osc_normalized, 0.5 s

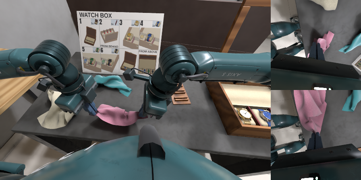R 306 3 88, 0 28 -96, 100 1 0, 2. L 298 174 84, 0 -14 -99, 98 -21 3, 2. Base. Head 6 49. Camera 107 8 429, 66 7 -75, 10 -100 0

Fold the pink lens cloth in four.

[0.121, 0.099, 0.259, -0.095, -0.008, -0.007, 1.00, 0.159, 0.168, 0.287, -0.091, 0.026, 0.212, 0.97, 0.000, 0.000, 0.000, 0.000, 0.000]
